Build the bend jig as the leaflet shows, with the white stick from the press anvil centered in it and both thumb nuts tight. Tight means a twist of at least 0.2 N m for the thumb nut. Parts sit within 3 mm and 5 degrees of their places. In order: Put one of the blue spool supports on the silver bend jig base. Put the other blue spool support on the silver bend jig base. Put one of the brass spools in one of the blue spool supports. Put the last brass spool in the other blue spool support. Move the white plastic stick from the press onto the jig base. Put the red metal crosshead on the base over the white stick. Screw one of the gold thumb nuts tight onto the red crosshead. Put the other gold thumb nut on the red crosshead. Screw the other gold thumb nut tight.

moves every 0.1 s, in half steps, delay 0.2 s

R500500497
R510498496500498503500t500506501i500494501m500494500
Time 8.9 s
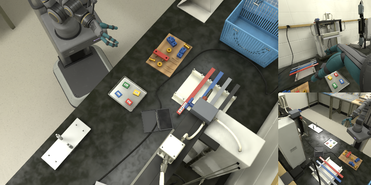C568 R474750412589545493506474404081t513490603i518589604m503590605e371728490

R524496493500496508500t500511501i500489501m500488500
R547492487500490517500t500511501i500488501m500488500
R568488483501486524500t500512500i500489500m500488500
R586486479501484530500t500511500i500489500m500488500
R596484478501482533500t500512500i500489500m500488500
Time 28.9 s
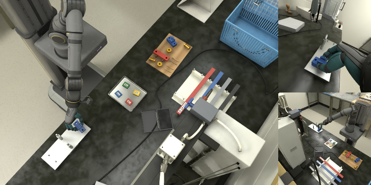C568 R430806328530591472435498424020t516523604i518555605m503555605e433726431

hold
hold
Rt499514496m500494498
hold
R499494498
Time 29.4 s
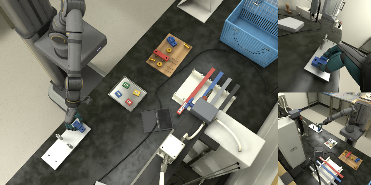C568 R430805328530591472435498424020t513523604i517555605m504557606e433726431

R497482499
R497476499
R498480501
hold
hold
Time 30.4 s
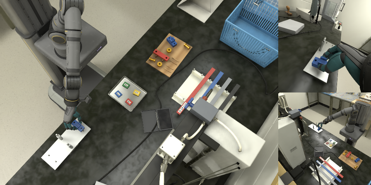C568 R429802328530591472435498424020t512523604i517554605m503557606e431725432

R500502500501502497500
R500506500499502492500
R498512501496502486500
R497514499495502483500t502514496
R496516500495502483500
R497514499496502486500
R498516501498502490500
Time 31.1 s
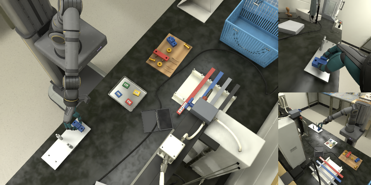C568 R429804328535589470434500425020t512523604i517554605m503557605e429724431

R500516500
R500516500
R500516500
hold
R500508500
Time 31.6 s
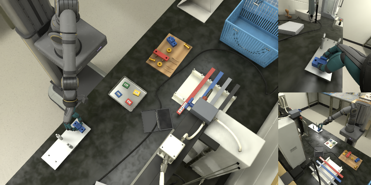C568 R429806328540586468434503425020t513523604i517554605m503557605e427724429

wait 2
R500500500
hold
Rt501512497i500492498
Rt500506499i500496499m500497499
Rt500499500i500501500m500501500
Rt500499500
Rt500498500i500502500m500502500
Rt500498500i500502500m500502500
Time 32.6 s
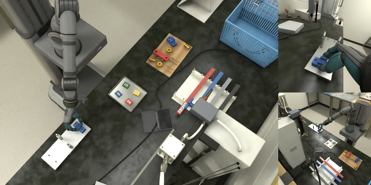C568 R429808328540586468434503425022t513522604i518556605m503558606e427724429

Rt500498500i500502500m500502500
Rt500498500m500502500
Ri500502500
hold
Rt500499500
Ri500501500
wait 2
R501476497498494501500
R502450499498488501500
R507428506498482501500
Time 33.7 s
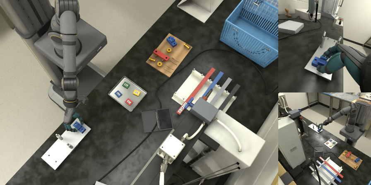C568 R429808328540586468434503425030t512519604i518560605m503561606e427724429

R510420513499476503500
R515424520499472503500t500496500i500504500m500503499
R520442526499468503500
R527462532499468503500m500503500
R531476537498466501500t500498500
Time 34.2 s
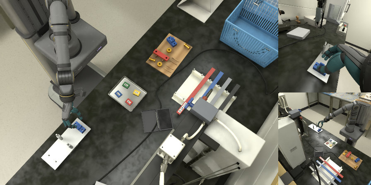C568 R431794330543586472445501416033t512517604i518562605m503562605e417720435

R541484548498462501500e486496539
R550490559496456502500e492498543
R558492566496452502500e496500545
R561496569495450502500e496502545
R562496571497448503500e501504543
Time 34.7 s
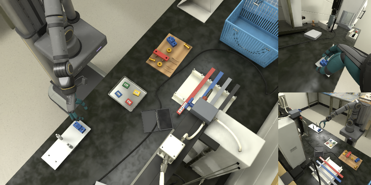C568 R439790339548586483468499405037t512514604i518564605m503564605e411718442

R563498573497448503500e507506541
R564498572497446503500e512506538
R564498572496448502500e516508537
R564500572496448502500e519510533
R564500572495448502500e523510532
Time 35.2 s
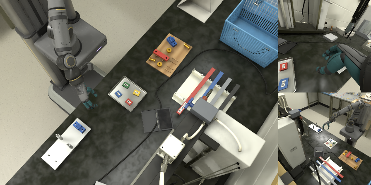C568 R451789354549587498502496400038t512514604i518564605m503564605e412719451

R563500573496446502500e528512529
R563500573497448503500e530512528
R563500573497448503500e533514525
R565500574497448503500e532514523
R565500574497448503500e520510515
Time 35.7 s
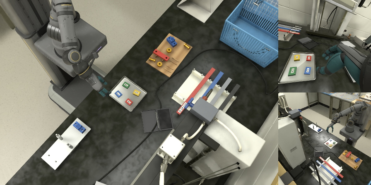C568 R464789369545588512537494407038t512514604i518564605m503564605e417721458

R565500574497448503500
R565500574496448502500
R563500575496448502500
R563500575498448501500
R564500572497448503500
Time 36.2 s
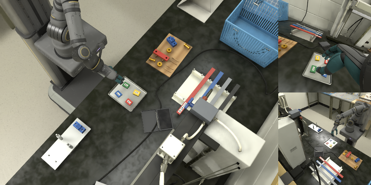C568 R477789385536590524567493426038t512514604i518564605m503564605e420723461

R565500574497448503500
R565500574497448503500e485488465
R564500577497448503500e483486457
R563500575497448503500
R563500573497450503500
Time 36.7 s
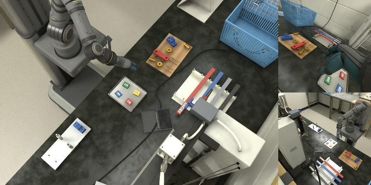C568 R490790400523591533589494455038t512514604i518564605m503564605e418722458

R561500569498452501500e487488425
R562494571496452500500e511498449
R564492572496452500500e545510487
R565494574496450502500
R567500578497450503500
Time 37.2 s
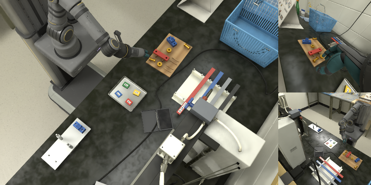C568 R502790414509593536599495487038t512514604i518564605m503564605e416719446

R565504579499448503500
R565504579499448503500
R564504577499448503500
R564502577497450503500
R558512573497450503500e575554513
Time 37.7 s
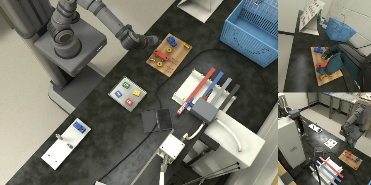C568 R515789429495594534597497522038t512514604i518564605m503564605e431725450

R553524566497450503500e574558509
R540540550499456503500
R524550531500466500500
R511544515500478500500
R504526505
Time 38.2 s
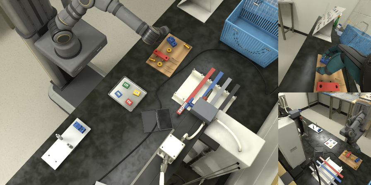C568 R525793442482594528585501553038t512514604i518564605m503564605e446735452

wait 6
R498498496
hold
hold
hold
hold
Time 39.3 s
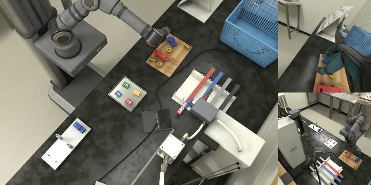C568 R526798443480594527581501559038t512514604i518564605m503564605e450739451

B506503500
B518509501
B531515502
B539519503
B537519503
B527514502
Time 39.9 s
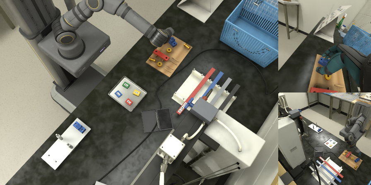C568 R533798442480594527581500559038t512514604i518564605m503564605e458739450

B513506501
hold
hold
hold
hold
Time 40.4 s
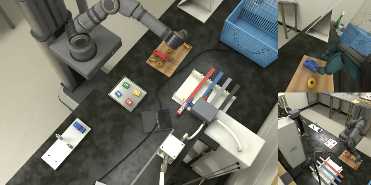C568 R547798440479594527580500560038t512514604i518564605m503564605e470739447

hold
hold
R491508508
R484518520500502500500
R481528526
R482532525502502499500
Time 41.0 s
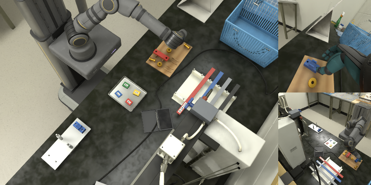C568 R546798440480594527580500560038t512514604i518564605m503564605e470739448

R487536516
R491534508
R494532502
R497530499
R499522498
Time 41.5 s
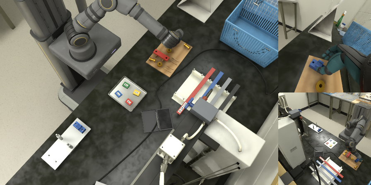C568 R544804445480594527581500559038t512514604i518564605m503564605e468737450

hold
hold
Rt500503501i500498501m500497500
Rt500505501i500493501m500495500
Rt500505500i500493500m500495500
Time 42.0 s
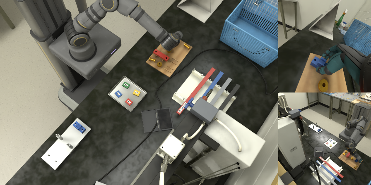C568 R543809445480594528581500559038t512514604i518564605m503564605e469738450

Rt500506500i500493500m500495500
Rt500506500m500495500
Rt500501500i500499500m500499500
Rt501505498i500496498m500498499
Rt501511497i500492498m500497499
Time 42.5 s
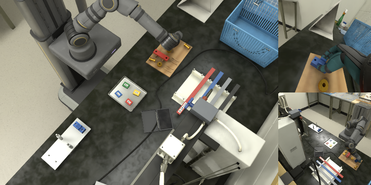C568 R543809445480594527581500559024t512521605i518556606m503558605e469738450

Rt502516495i500489497m500495498
hold
Rt502515496i499489497m500495499
hold
hold
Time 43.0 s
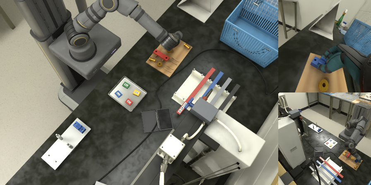C568 R543809445480594527581500559020t513523604i518555605m503556605e469738450

Rt501514496
Rt501512497i500491497m500496498
R498494496500502500500t501509498i500493498m500497499
R495476493500506500500t501508498i500494498m500498499
R489450485500512500500t501508498e473476503
